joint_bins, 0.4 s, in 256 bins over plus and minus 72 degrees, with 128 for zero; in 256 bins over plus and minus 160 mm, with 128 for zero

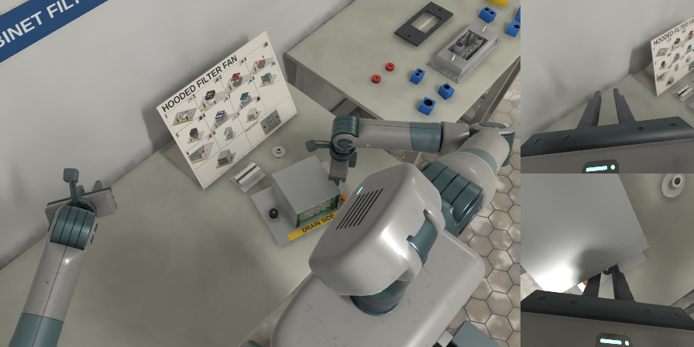R joints -2 60 -22 119 -128 86 2, 379 -431 23, -1 0 -100, 56 -83 0, 23. L joints 52 39 -51 117 -138 73 34, 696 126 305, 65 -35 -67, -48 -88 0, 30. Torso joints 922. Camera 16 247 1273, 37 -37 -85, -72 -70 -1

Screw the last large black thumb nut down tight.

138 137 111 128 132 118 54 76 128 128 128 128 128 128 128 60 129
